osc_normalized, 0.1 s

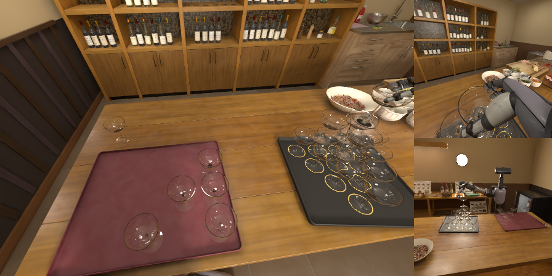R 583 -444 1268, 44 55 -71, 78 -62 0, 81, tips 10 -8 104, 18 89 103, 3 89 102, -12 83 102. Base. Camera 130 7 1499, 68 9 -72, 13 -99 0

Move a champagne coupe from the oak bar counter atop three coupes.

[-0.037, -0.115, -0.012, 0.000, 0.000, 0.000, -0.70, 0.000, 0.000, 0.000, 0.000, 0.000, 0.000, 0.000, 0.000, 0.000, 0.000, 0.000, 0.000, 0.000, 0.000, 0.000]
